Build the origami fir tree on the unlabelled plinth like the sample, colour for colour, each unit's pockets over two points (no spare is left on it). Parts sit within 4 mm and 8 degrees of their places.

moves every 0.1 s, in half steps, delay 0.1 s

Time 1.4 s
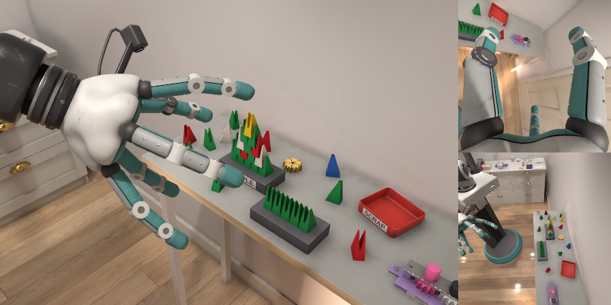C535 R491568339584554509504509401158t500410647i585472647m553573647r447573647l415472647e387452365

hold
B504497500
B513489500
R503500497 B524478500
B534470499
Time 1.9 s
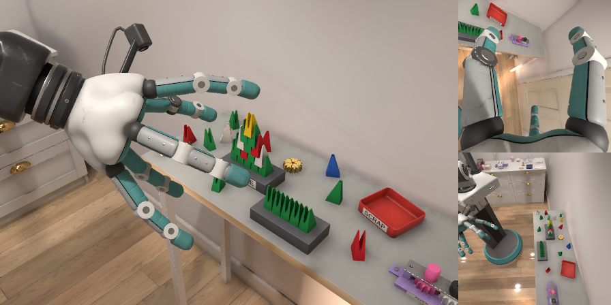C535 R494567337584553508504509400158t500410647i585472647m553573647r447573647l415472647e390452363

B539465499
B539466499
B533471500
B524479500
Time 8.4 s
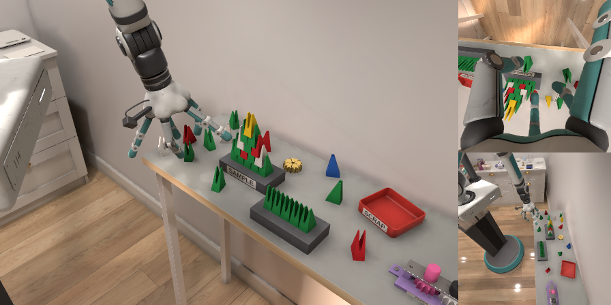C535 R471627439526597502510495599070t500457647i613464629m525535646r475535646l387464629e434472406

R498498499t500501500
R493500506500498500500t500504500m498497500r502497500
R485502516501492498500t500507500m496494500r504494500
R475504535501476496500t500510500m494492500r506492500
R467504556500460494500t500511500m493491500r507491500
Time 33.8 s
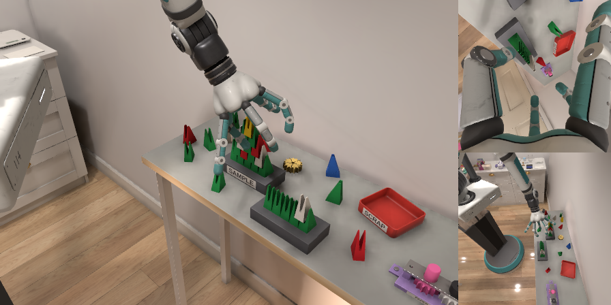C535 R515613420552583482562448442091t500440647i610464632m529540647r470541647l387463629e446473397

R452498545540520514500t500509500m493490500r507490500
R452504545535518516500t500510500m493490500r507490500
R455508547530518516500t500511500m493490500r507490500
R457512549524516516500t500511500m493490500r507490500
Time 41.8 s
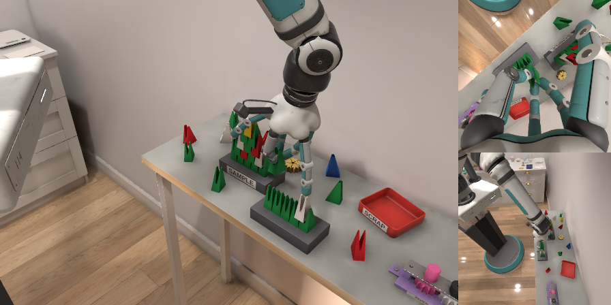C535 R523619413485596522570495571013t500485647i593469643m508511646r491512647l406469643e468482378

R499510497500500500500
R499504497
hold
hold
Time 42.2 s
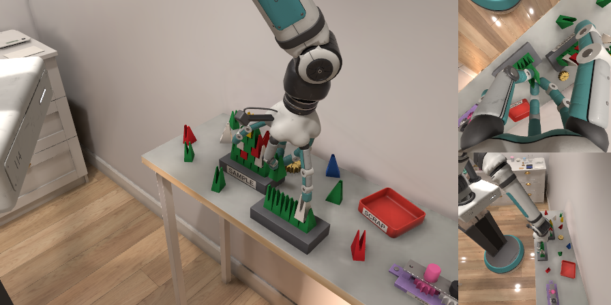C535 R523622412485596522570495571013t500485647i593469643m509511646r491512647l406469643e469484378

R498510499m500496499
R500522500
R500528500501500498500
R500530500
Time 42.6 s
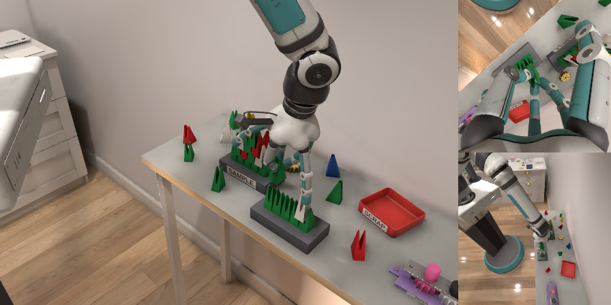C535 R523625413485596522570495571014t500485647i593469643m509511647r491512647l406469643e470486379

R498532499
R499530497
R497530497
R499528497
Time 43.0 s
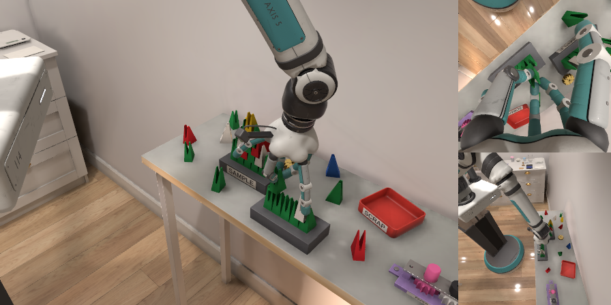C535 R523632413485596522570494571013t500485647i593469643m509511647r491512647l406469643e473491380

R499526497
R499520497
R497514497
R499508497
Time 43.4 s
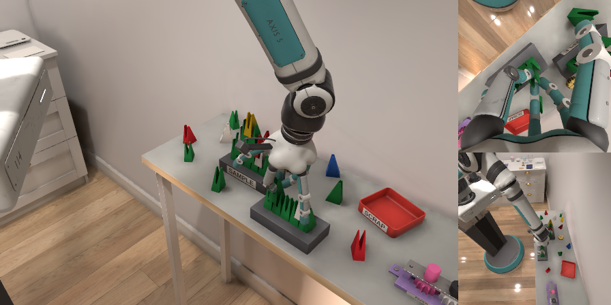C535 R523638413485596522570494571014t500485647i593469643m509511647r492512647l406469643e476495381

R499504497
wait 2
Rt500504498m500498499r500497499
Rt500501500m499500500r500499500
Rt500499500m500501500r500501500
Rm501501500r499501500
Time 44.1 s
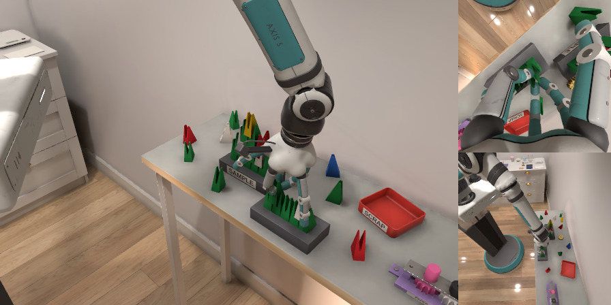C535 R524639413486596522570494571015t500484647i593469643m509512647r492513647l406469643e476496381

Rt500499500
Rt500499500m502501500r498501500
Rt500495500i501500499m504504500r495504500l499500499
Rt500493499i510497495m505507500r493506500l490497494
Ri514496491r494505499l487496491
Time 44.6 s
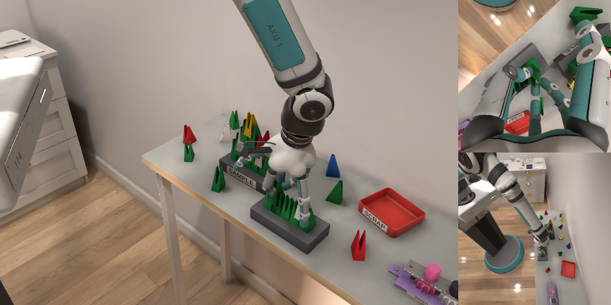C535 R524640413486597522570494571020t500481647i593469643m510513647r491515647l406469643e476496381

Rt500498500m502503500r498503500l487496491
Rt500501500i511497492m500501500r500501500l491497492
Rr501499500l492497493
R498492499i506498495
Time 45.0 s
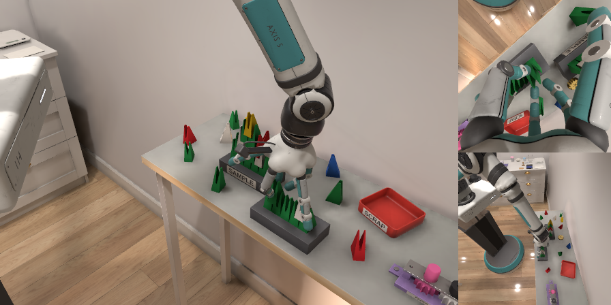C535 R523640413486597522570494571032t500476647i607465634m514519647r486519647l394465635e476496381

R498484499r500499500l496499496
R499472497l497499497
R499460497
R490458503495496496500
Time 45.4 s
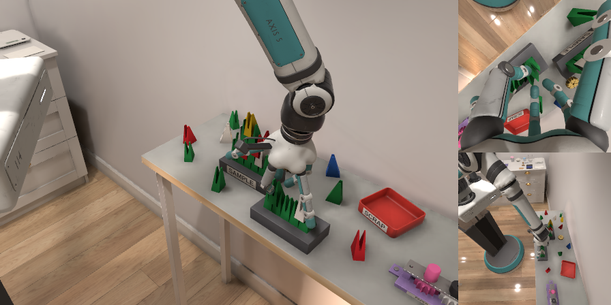C535 R523637413486597522570494571030t500477647i612464630m514519647r487518647l388464630e475494380

R476460512487492490500
R454466525478488485500
R431476537470482477500
R419488547467480474500
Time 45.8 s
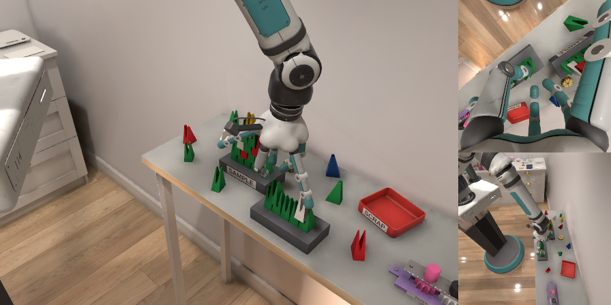C535 R518628416492599512565496575030t500477647i613464629m514519647r486518647l387463629e467485384

R417502557472482478500
R421516563478484480500
R429530569481484482500
R443540568484488485500
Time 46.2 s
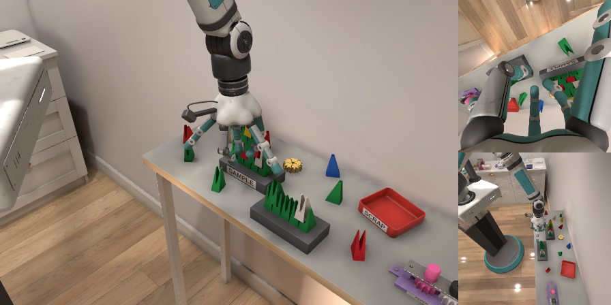C535 R501629428509599491554503584030t500477647i613464629m514519647r486518647l387463629e454480399

R458544556490492487500
R473542541497494492500
R484536524
R492526510501500498500
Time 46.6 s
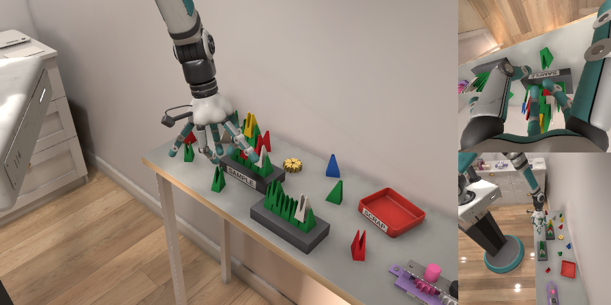C535 R491638441520597483548505588030t500477647i613464629m514519647r486518647l387463629e448488413

R497518503
R497512501
R498508499
R499504497
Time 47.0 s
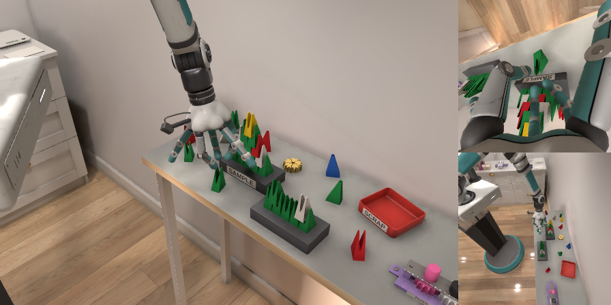C535 R491643443521596483548505588030t500477647i613464629m514519647r486518647l387463629e449492416

R499500497
hold
hold
R499510497
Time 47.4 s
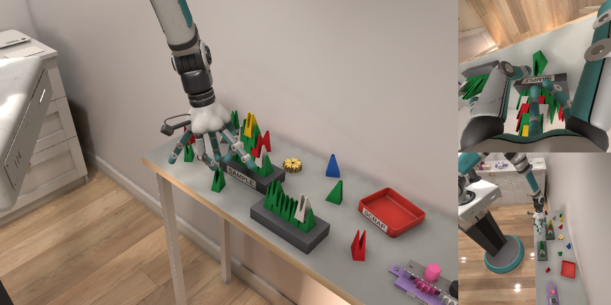C535 R491644443520596483548505588030t500477647i613464629m514519647r486518647l387463629e449493417

R499522497
R499528497
R498528499
R496522499500498500500
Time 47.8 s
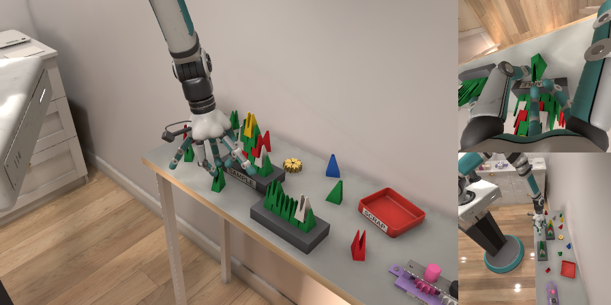C535 R491649443520596483548505588030t500477647i613464629m514519647r486518647l387463629e451496418

R497514497
R499508497
R499504497
hold
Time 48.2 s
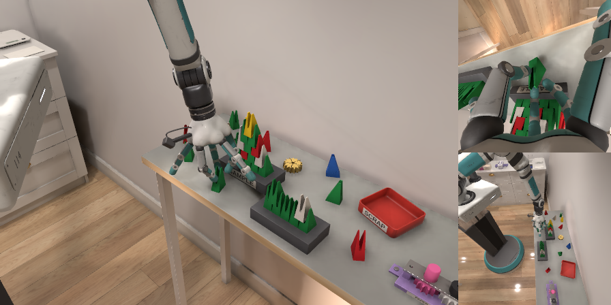C535 R490653443520596483547505588030t500477647i613464629m514519647r486518647l387463629e452499419

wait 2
Rt500504500m498497500r502497500
R499500497t500505500m497496500r503496500
Rt500505500m497496500r503496500
Rt500505500m497495500r504495500
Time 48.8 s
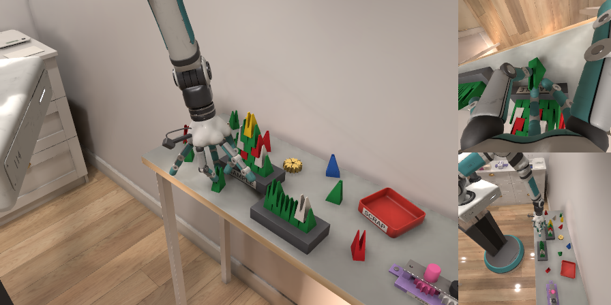C535 R490653443520596483547505588024t500481647i613464629m512516647r488516647l387463629e452500420

Rt500505500m497495500r504495500
Rt500505500m497495500r504495500
Rt500502499m499498499r501498499
Rt500505497i498501502m497496497r503496497l503501502
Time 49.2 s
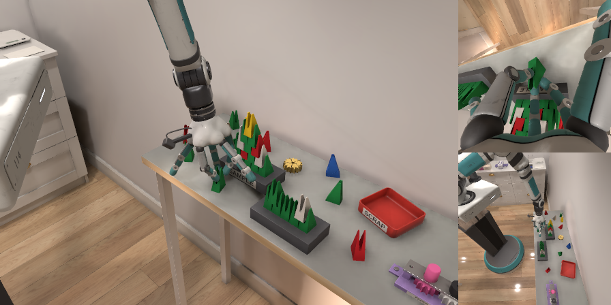C535 R491653443521596483547505588016t500484648i613464629m510513648r491513648l387463629e452500420

R499490497t500507496i494502505m497495496r503495496l506502505
R499474497503504499500t500508496m496495497r504494497l506502505
R499454497507520499500i494502505m498496498r503495497l506502505
R498440495515540500500i494502505l506502505
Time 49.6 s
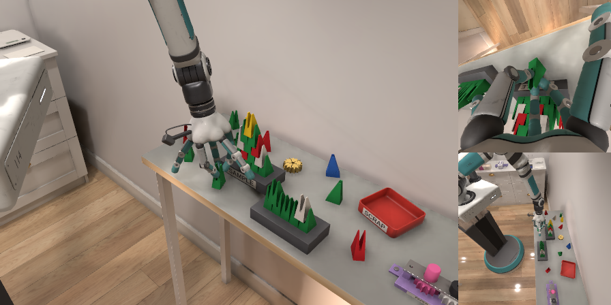C535 R490650443520597484550504587014t500485647i608465633m508512646r492512647l392465633e451498419

R504432491522558498500i494502505r502495497l506502505
R508430486526568500500i494502504l506502504
R511434483527572502500i494502504l506502504
R516436481526574504500i494502504m499496498l506502504
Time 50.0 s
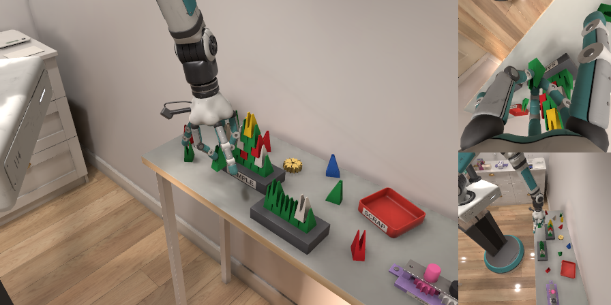C535 R492635441515599493583491555013t500485647i601467639m508512646r492512647l399467639e449485410

R520438478526576506500i494502504r501494498l506502504
R523440475525576508500
R527442470524574510500
R531444465522574511500
